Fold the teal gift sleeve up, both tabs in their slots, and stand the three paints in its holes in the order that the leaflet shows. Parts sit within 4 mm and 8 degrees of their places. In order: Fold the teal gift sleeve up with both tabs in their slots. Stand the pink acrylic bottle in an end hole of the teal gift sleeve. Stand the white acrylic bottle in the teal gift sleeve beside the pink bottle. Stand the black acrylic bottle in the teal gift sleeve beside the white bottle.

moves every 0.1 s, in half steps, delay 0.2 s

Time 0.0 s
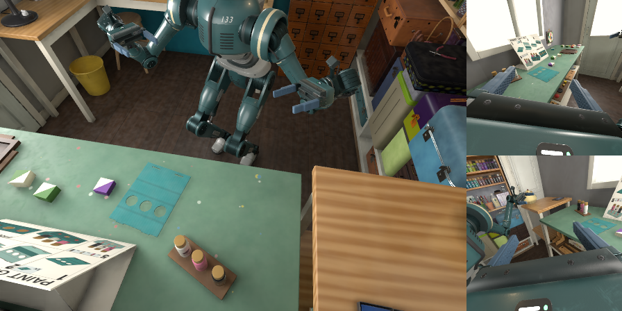C554 R421622457574507433433498426110e393679535 L536621386406507467470530591110e587677450

hold
B502501502
B506505506
B511511511
B517517517
B523522523
B528526528
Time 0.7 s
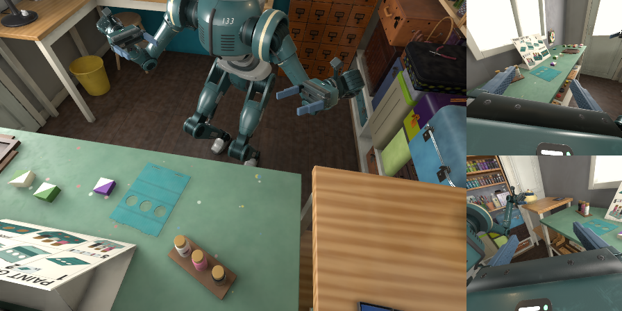C554 R423622451575507434434498425110e393679531 L540621383407507464468530590110e588677448

B532530533
B535534537
B537537539
B539539541
B540539541
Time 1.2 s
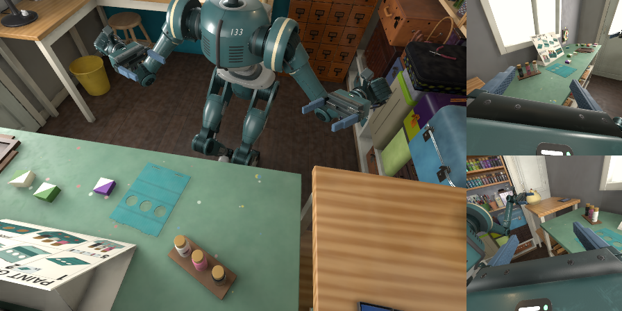C554 R436622421582507443443498418110e397679499 L560621367412507454458530586110e600677438

B540539542
B539538541
B537536539
B535535537
B533532534
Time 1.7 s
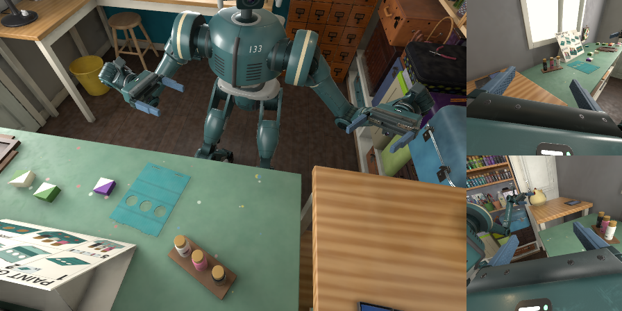C554 R459622384590507457457498410110e408679455 L589621349419507441446530578110e618677425

B528527530
B524523525
B519518520
B514513514
B508507508
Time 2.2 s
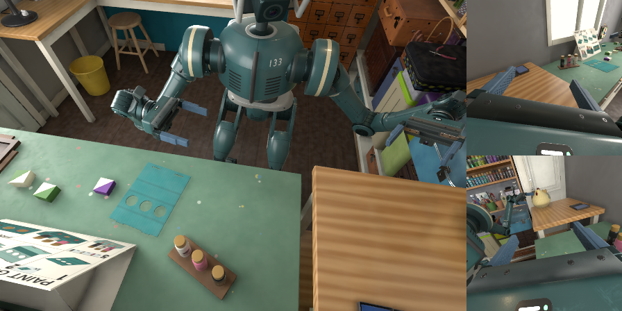C554 R479622359594507467467498406110e422679422 L613621339426507433437530572110e633677418

hold
hold
R486510491507510504460 L454510506503510495460
R472520477517520508460 L408524508508520490460
R465526474520524511460 L387528511511524486460
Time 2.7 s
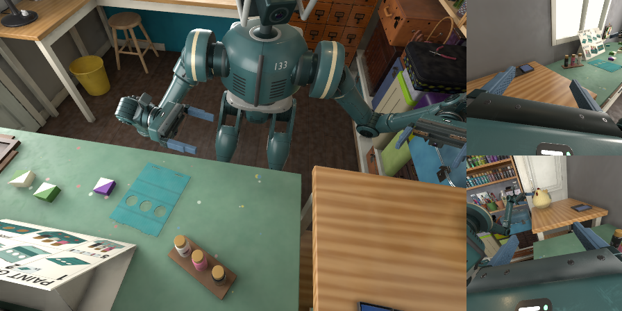C554 R483622355595508468468498405110e425679415 L616621338428508431436530571110e637677416

R465526474520524511460 L386528513511524486460
R465526474518524510460 L388530514509524486460
R464526476518524510460 L389530512509526486460
R464526476520524513462 L388530514511526486460
R464526478520524513500 L388528514511524486460
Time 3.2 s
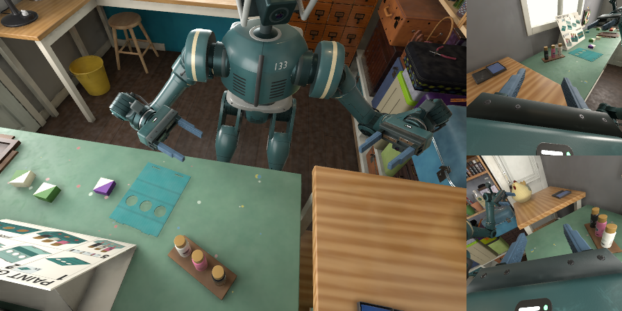C554 R474629348584523452449510415070e418676420 L587629341417523450457530585069e638676415

R464526478520524511500 L388528514509524488460e516460454
R464528480518524510500 L391528512509524488460e511458441
R464528480518524510500 L393528511509524488463e503458431
R463526481518524510500 L393526511509522488500e487466419
R463526483520524511500 L393526511509522488500e466486412
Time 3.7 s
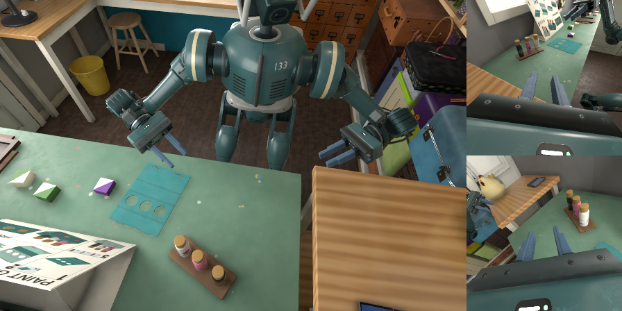C554 R464636343569540440430517431036e412670423 L558637344411537472481525595024e643667405

R462528485520524511500 L395528509508520490500e443502409
R464528486518524510500 L398528508508520490500e427510414
R464528488518524510500 L396526507508518490500
R463528490520524511500 L396526505506516491500
R465526492518522510500 L405526505506514491500
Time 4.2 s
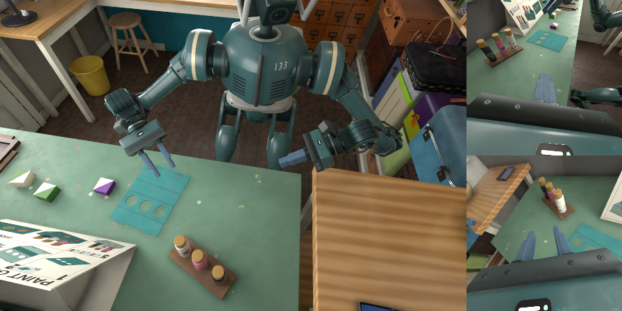C554 R455643339551557436415521451036e408665424 L530644347412548493502518598000e632664383

R479516495511514507500 L440516503503510495500
R490506498
L498500498500500500500
L500500498
hold
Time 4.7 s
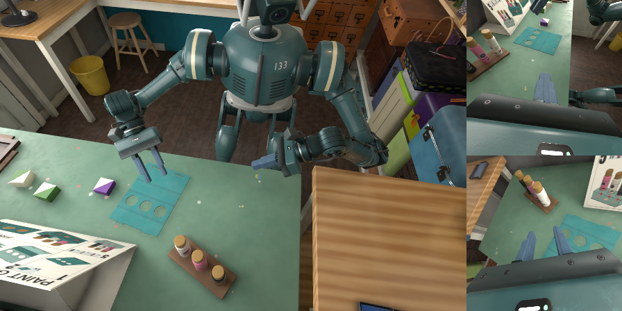C554 R449648337539567437409520464036e405661423 L515648348415552502511514598000e616665371

hold
R502500498 L502500498
R504500499
hold
hold
hold
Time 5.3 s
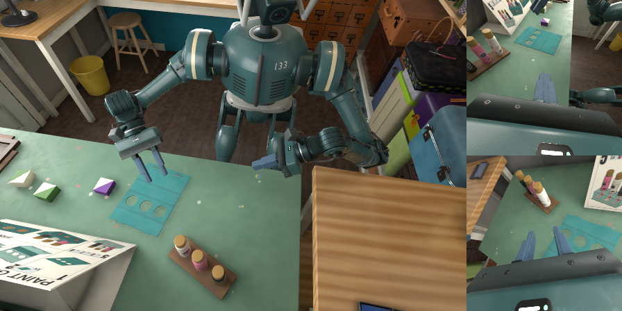C554 R449648337540566437409520464036e406661423 L515648348415552502511514598000e616665371

Le511488498
Le532462493
Le545440492
Le544436494
L500498500e540432495
Le534434495
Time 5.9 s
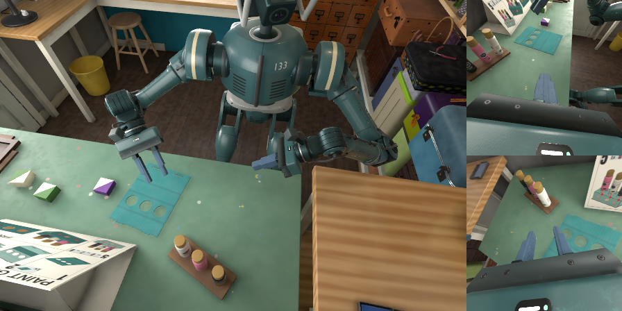C554 R449648337540566437409520464036e406661423 L515648348415552502511514598000e622658370

Le530436496
Le523438497
Le519438498
Le515440499
Le512444501
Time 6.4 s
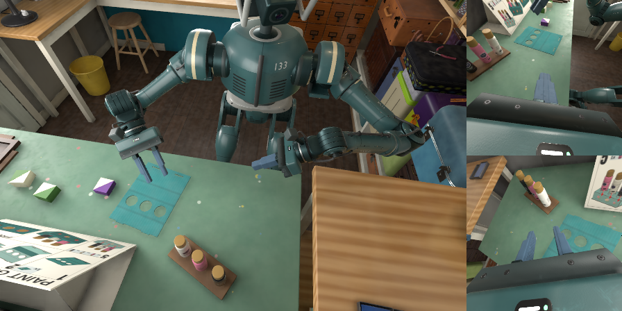C554 R449648337540566437409520464036e406661423 L515648348415552502511514598000e630641368

Le512448503
Re505502497 Le506446501
Le506454501
hold
hold
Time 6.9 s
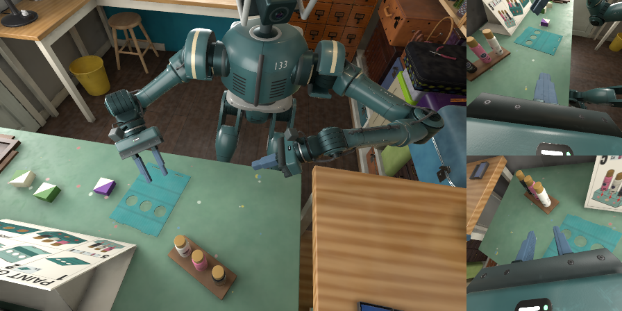C554 R449647337540566436409520464036e406661423 L515648348415552502511514598000e633626368

hold
hold
R484512496509510506500 L458510503503506497500
R470524495516520510500 L419522504503512495500e423496440
R460530495520524511500e495490497 L397528503506516493500e402496433
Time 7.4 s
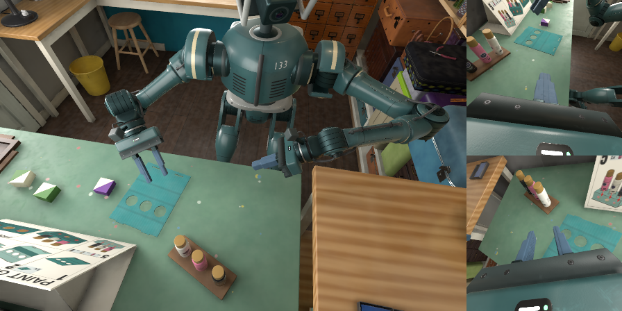C554 R449648337539567437409520465036e406662423 L515648348415552502511514598000e634624369

R461530499520524511500e494490492 L401526502506514493500
R463528502518524510500 L405528503504512493500
R462530504518524510500 L403528501504510493500
R464528506520524511500 L403526501505510495500
R463530508520524511500 L403526501505510495500
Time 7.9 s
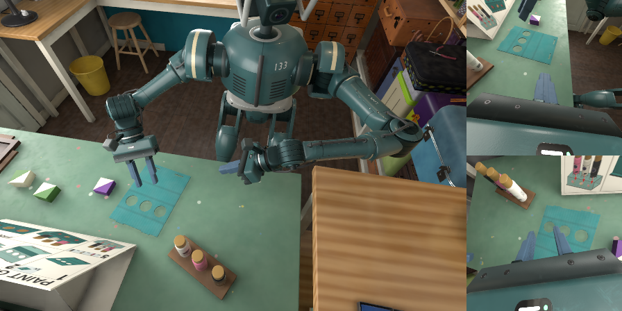C554 R439655336519580443402515488036e405658421 L489655349419557515524508597000e610624354

R462530512520524511500 L405526501503510495500e392514486
R464532516520524511500 L405526501503510495500e393512492
R463532518518524510500e485478505 L405528501503510495500e390516504
R467532517518522510500e482470508 L412528499503510495500e395520509
R477514511511514507500e488472508 L442512501503506497500
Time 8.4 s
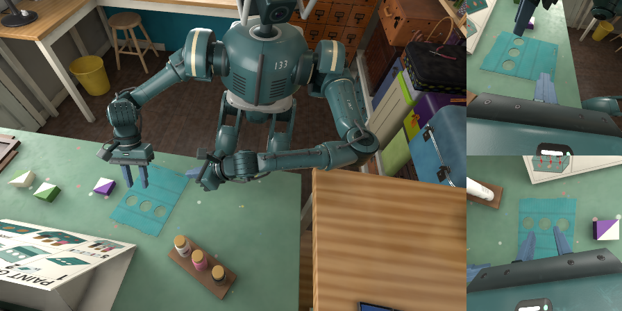C554 R430664340500590457401505512036e404655420 L464663349425560526534502594000e582628349

L479508501
hold
hold
E498501
R500500500 E482506
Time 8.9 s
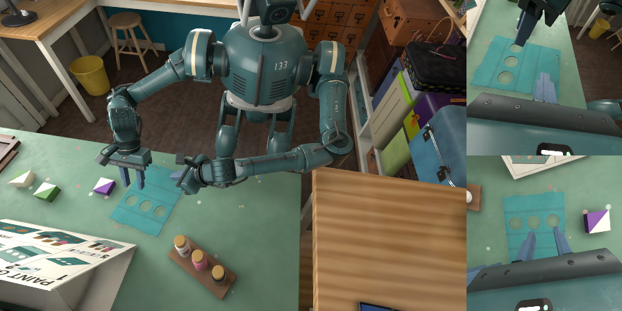C554 R426667342493593463402500520036e401651421 L454665350427562530537500593000e567631351

E453514
E418525
E388534
E372540
E373539
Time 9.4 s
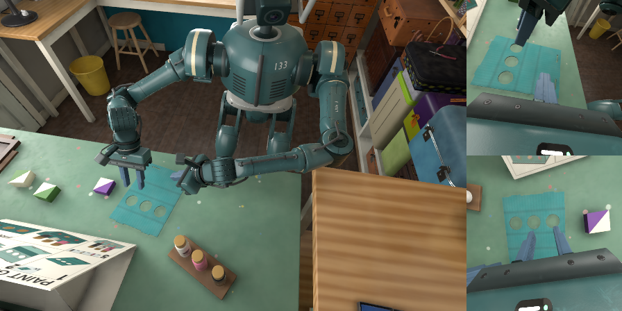C554 R426667342493593463402500520036e401651421 L454665350427562529537500593000e567631350

E393533
E426523
hold
hold
hold
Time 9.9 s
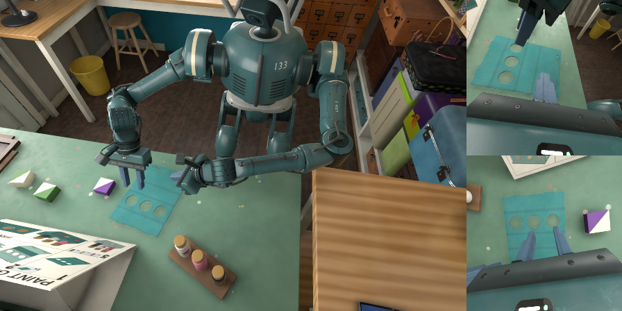C554 R426667342493593463402500520036e401651421 L454665350427562529537500593000e567631350

hold
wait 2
R500504500503500501500 L500504500
R500520493515506497500e504490478 L495522503
R500536483528512491500e509480460 L493542507500498500500
R499544477534514489500e512474451 L491554508
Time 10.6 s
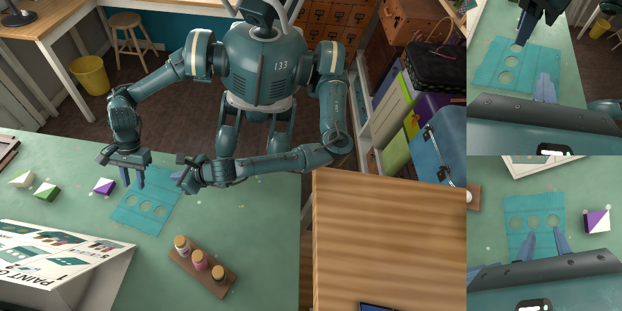C554 R426667342493593464402500520036e401651421 L454665350427562529537500593000e567631350

R500546478535514491500e517476450 L492554510
R499546481533514492500e520480451 L493544507
R500542483529512493500e520484458 L496534505
R499534488518508495500 L498524501
R499526496 L500520500
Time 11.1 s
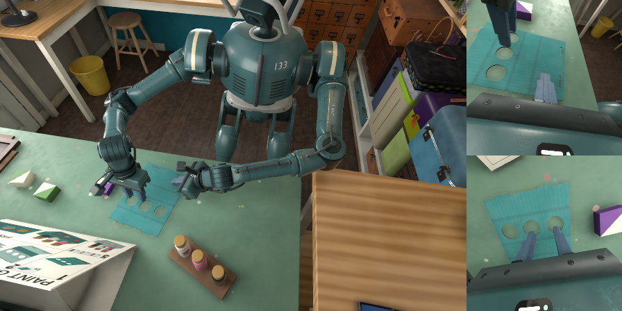C554 R425678337498600492405500532036e405646409 L452677352427562529536500593000e565637352

R500516500 L500520500
L502526499
hold
L504528499
hold
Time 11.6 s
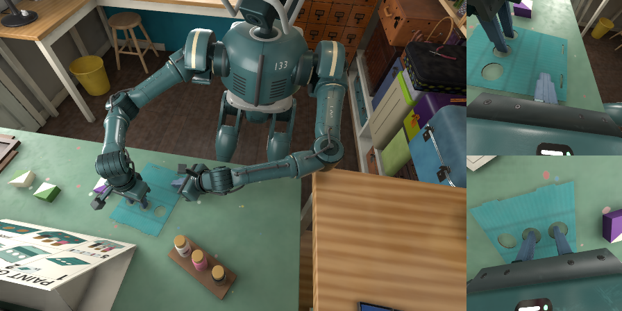C554 R425683336500600500406499535036e407646406 L451680352425560529536501593000e565640352

hold
R499504498
R496504498500500500478
hold
hold
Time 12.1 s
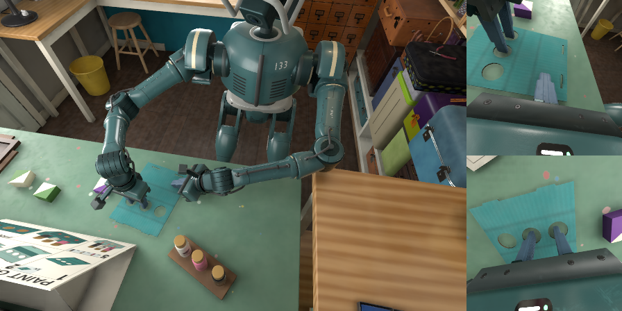C554 R425683336499600500406499535035e407646406 L451680352425559529536501593000e566641352

R499506498 L503528501500500493500
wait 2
R499504498499500498492
R499496498488500503500
R499486498477500508500
R500478500469500511500
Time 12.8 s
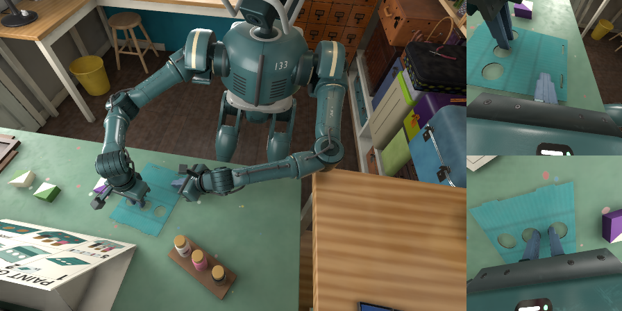C554 R425683336499600500406500535019e407646406 L451680352425559528536501593000e566641352

R498476501465500512500
R499476503463500513500
R501476504463500513504
R502476506465500512500
R500476507463500513500
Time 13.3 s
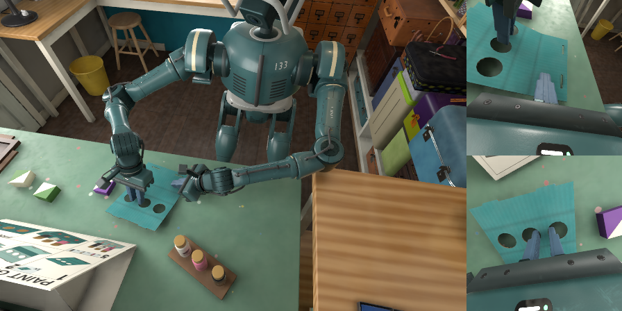C554 R426678336489595472406500535019e401645417 L451680352425559528536501593000e566641352

R501476509463500513500
R502478511464500515500
R501480512466500514500
R501482512467500512500
R500488507480500506500
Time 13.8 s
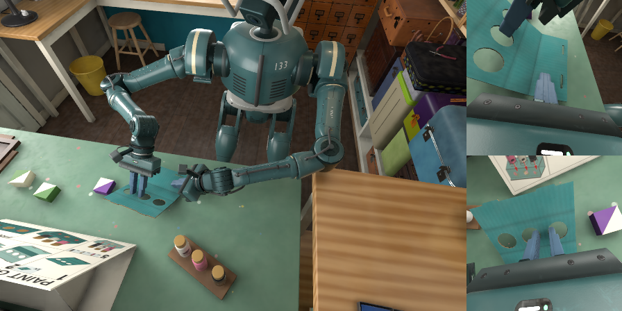C554 R427673338478578442406500535019e396644430 L451680352425559528536501593000e566641352

R499496503492500503500
hold
hold
R497500499500500500514
R497500499500500500511
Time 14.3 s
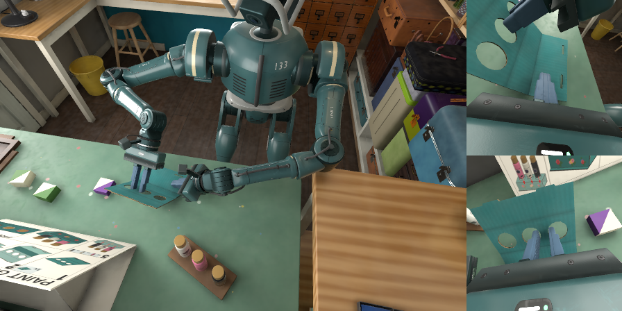C554 R427670340474567430406500535019e394642436 L451680352425559529536501593000e566641352

hold
hold
R499502496502496499470
R500490490506478501500
R502478484511460505500
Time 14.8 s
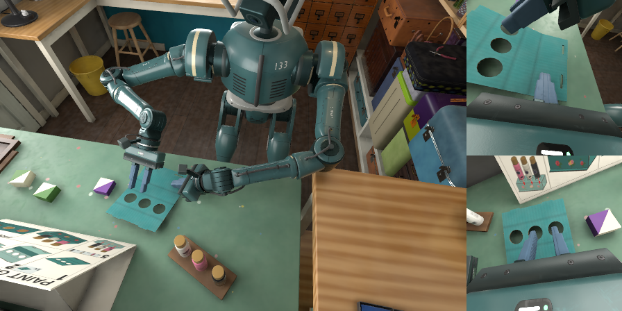C554 R427670340474567430406500535030e394642437 L451680352425559528536501593000e566641352

R499476477511450505500
R498482468512446504500
R494490458511446505500
R492496450511446505500
R490502449511446505500
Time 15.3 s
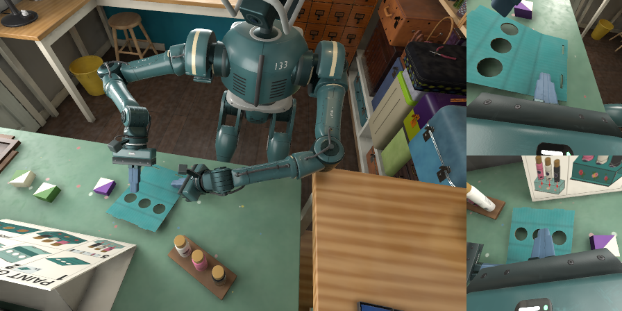C554 R427665336496572431400495502000e393637438 L451680352425559528536501593000e566641352

R490502449511446505500
R489502452511446505500
R489502452511446505500
R490506453509446506500
R491510455510446508500
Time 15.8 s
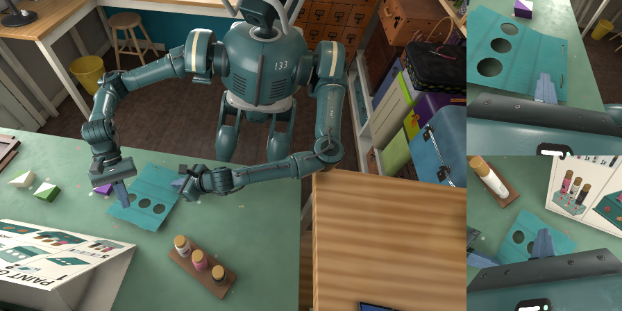C554 R425664323524579443411494454000e396641425 L451680352425559528536501593000e566641352

R495522465512446507500
R499534474511448505500
R504552485509448506500
R510560493509450506500
R508542497508468504500
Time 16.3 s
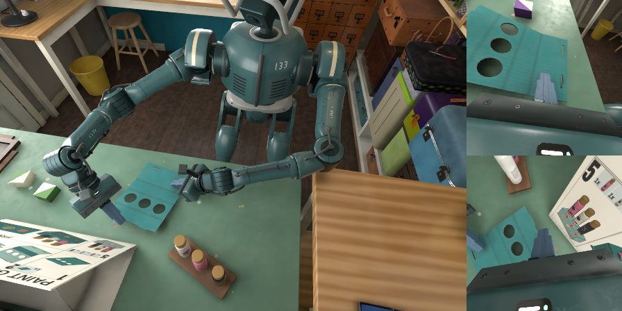C554 R424668313543584468444497417000e407640403 L451680352425559528536501593000e565641352

R502518499
R497504499
hold
hold
hold
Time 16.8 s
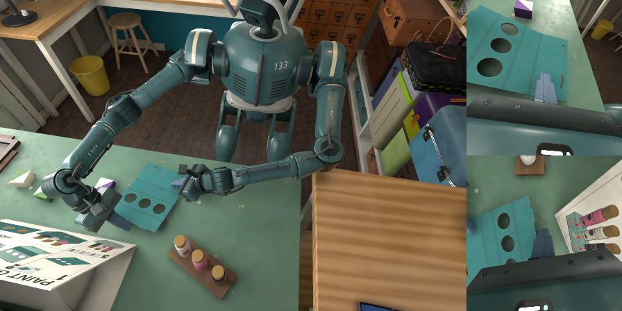C554 R425676313547587483465500406000e413639395 L451680352425559528536501593000e566641352

R498504497
R496506498
hold
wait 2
R499512503
R503520508499500498500
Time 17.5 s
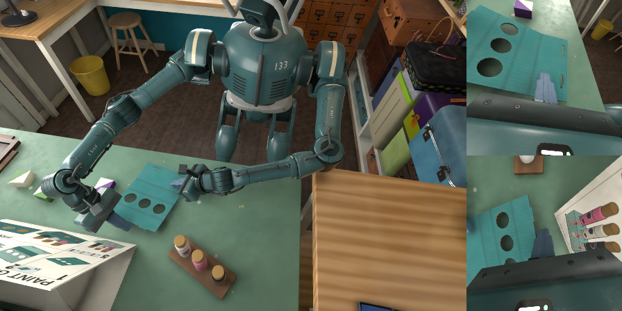C554 R425676313547587483465500406000e413639395 L451680352425559528536501593000e566641352

R503502512
R503474512
R506452515
R507446522
R510444529
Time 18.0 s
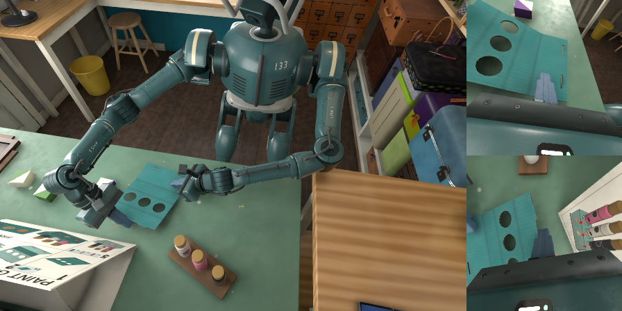C554 R426674315547586482465500406000e411640398 L451680352425559528536501593000e566641352

R512444535500498500514
R511448538500498500507
R512454540503500501516
R512462540
R514466542502498499526
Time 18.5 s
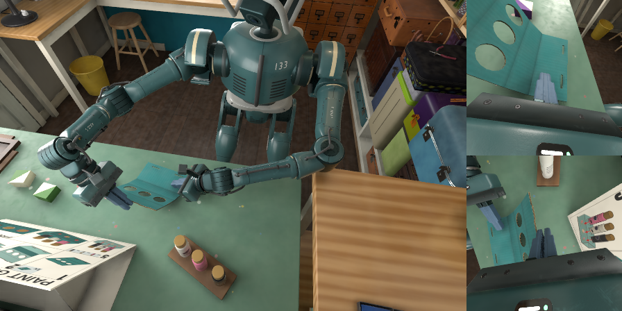C554 R429659324547586482465499406004e406636404 L451680352425559529536501593000e566641352

R514474546502498499500
R516480549502500499522
R518486551
R518492551500498500519
R519496550
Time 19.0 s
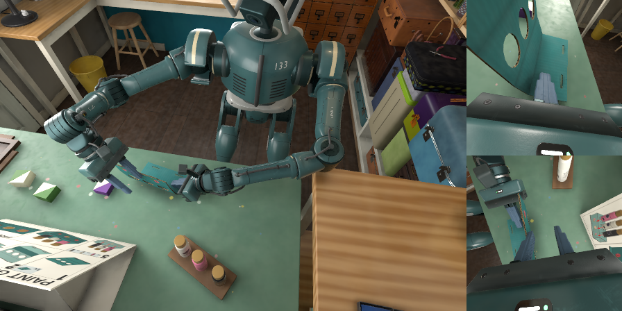C554 R433650335547586482464499407044e401635412 L451680352425559528536501593000e566641352

R519502550502500499519
R516508549502500499500
R516516549502498499519
R516526545
R515536540502500499519
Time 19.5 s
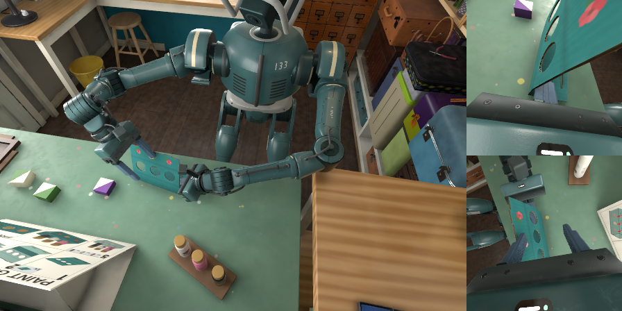C554 R438650348547586482464499407073e396635424 L451680352425559529536501593000e566641352

R511542531
R507544524503498501515
R506546520
R506548520
R504548517
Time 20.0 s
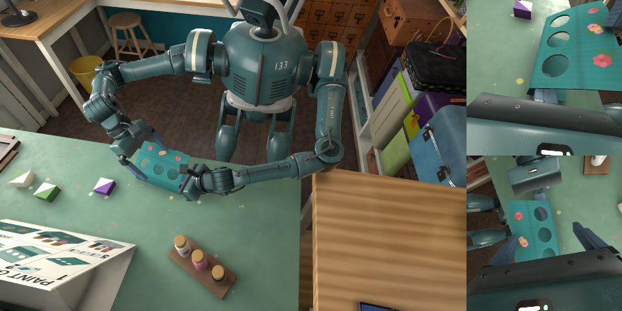C554 R442659358547587482465499406109e393635435 L452680352424558529536501593000e566641352

R502544511
R501538504
R498536501500500500500
R498538497
R496538491
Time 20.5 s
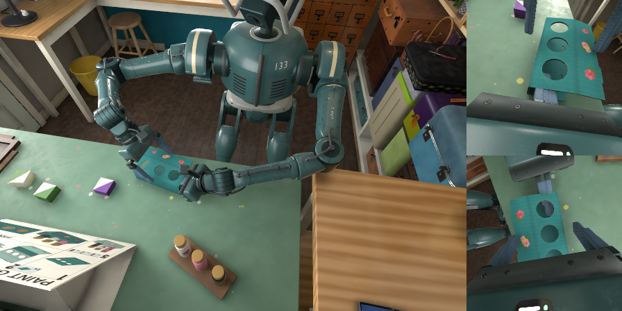C554 R443669361547586482465500406109e393635440 L452680352423557529536500593000e566642352

R493534483
R492532481498500501487
R492524484
R493514486497502502476
R494506487495504503500
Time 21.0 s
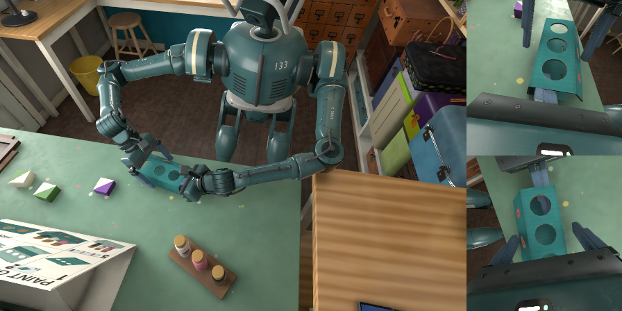C554 R442675359547586483465501406102e393637439 L452680352423557530536500593000e566642353

R496504491496504501481
R497506492496504501500
R497504492496504501488 L502524503
R497504492 L506514501
L509500496
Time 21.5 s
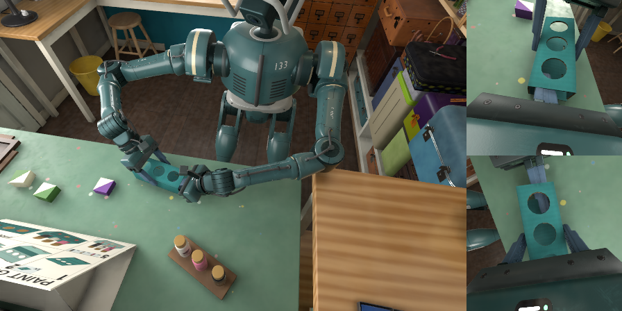C554 R442677358546587480463499407067e393637440 L452680352424558529536500593000e566641352

L519492492
L527482489
R499506498 L536472485498500497500
L540466485497500495500
R499508498 L541454489497500492500
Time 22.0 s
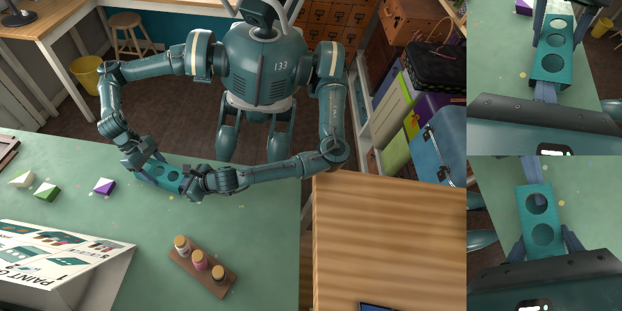C554 R441677358546586480462498407063e393637440 L456678350426561529536500593000e569639351

R499510498 L531444496497500492500e523448492
R500510500 L509442513496500491500e504442495
R500512500500502500507 L484452530498500489500e480446499
R500514500 L464484539498500489500e459466504
R499512498 L456512539497500492500e451486506
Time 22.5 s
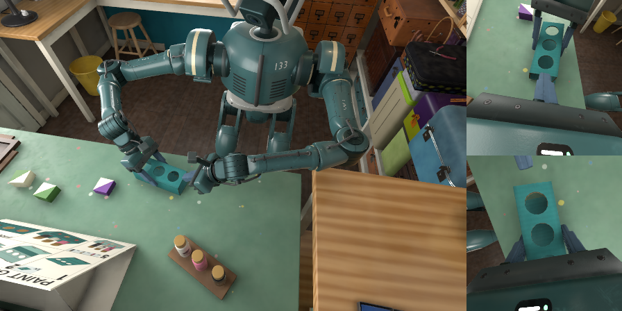C554 R441677358546586479462498407064e393637440 L463666349430566526536501593000e575628349

R499510498 L468530531e465502505
L485534520e482508502
R500508500 L496526508500500500500
R500506500 L499520503
L500512500
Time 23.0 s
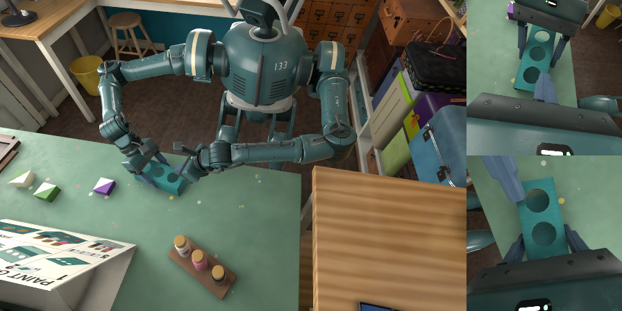C554 R441680358546586479462498408071e393637441 L456668358433570525536500593000e567624350

hold
R500504500503500501490
L502512499
R500504500500500500500
hold
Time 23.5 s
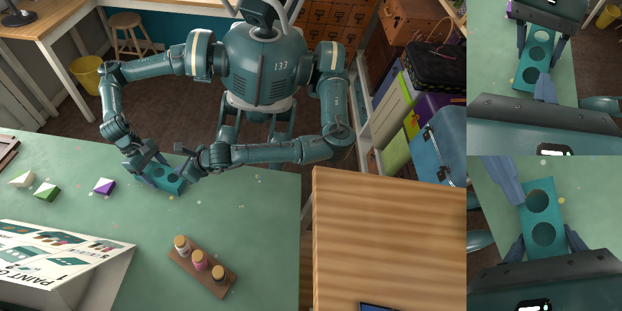C554 R441680358546587479461498408066e393637440 L455669358433570525536501593000e567624350

R500504500 L502512499
hold
hold
L502508499
L502506499
hold
hold
R500500500500500500500
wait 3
R499502498500500500521
hold
